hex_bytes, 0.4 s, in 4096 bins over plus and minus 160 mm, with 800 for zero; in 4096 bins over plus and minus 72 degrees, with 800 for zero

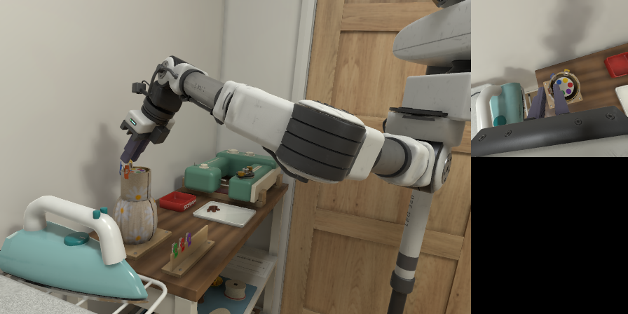R -231 171 717, -50 83 23, 42 1 91, 16. Camera 401, 2 21 98, 100 -7 0

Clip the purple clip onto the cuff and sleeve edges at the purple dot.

4E78AF71165E7CCA92BCB
